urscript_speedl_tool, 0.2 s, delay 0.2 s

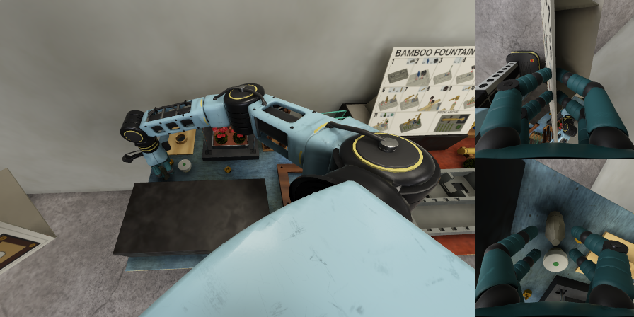R -273 576 335, 0 100 1, -45 -1 89, 42, tips 19 -29 131, 19 29 131, -19 29 131, -19 -29 131. L -570 127 -50, 0 100 0, -65 0 76, 0, tips 19 4 130, 19 -10 129, -19 -9 130, -19 5 130. Base. Head -41 57. Camera 640, 0 84 55, 100 0 0

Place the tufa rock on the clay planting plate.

speedl(in_tool([0.000, 0.000, 0.000, 0.00, 0.00, 0.00]), a=5) # right
rq_move(158) # right
set_thumb([0.000, 0.000, 0.000]) # right
set_index([0.000, 0.000, 0.000]) # right
set_middle([0.000, 0.000, 0.000]) # right
set_ring([0.000, 0.000, 0.000]) # right
speedl(in_tool([0.000, 0.000, 0.000, 0.00, 0.00, 0.00]), a=5) # left
rq_move(255) # left
set_thumb([0.000, 0.000, 0.000]) # left
set_index([0.000, 0.000, 0.000]) # left
set_middle([0.000, 0.000, 0.000]) # left
set_ring([0.000, 0.000, 0.000]) # left
set_base([0.000, 0.000, 0.00])
set_head([0.00, 0.00])
